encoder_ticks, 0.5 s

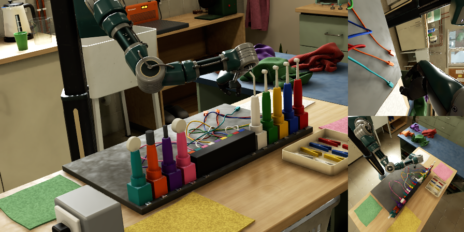R joints 27 41 -18 79 93 -102 -140, 493 -225 91, 34 45 -82, -80 61 0, 10, tips 15 29 124, 15 65 125, 6 43 74, -10 40 66, -22 39 59. Torso joints 783. Base. Camera 155 -2103 710, 6 94 -34, 99 -9 -8
2354,2509,1848,2945,3111,887,453,10,15,29,124,15,65,125,6,43,74,-10,40,66,-22,39,59,783,0,0,2048

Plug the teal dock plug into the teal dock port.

2385,2475,1813,2882,3081,884,395,10,16,30,124,15,64,125,6,43,73,-10,40,66,-21,39,59,783,0,0,2048
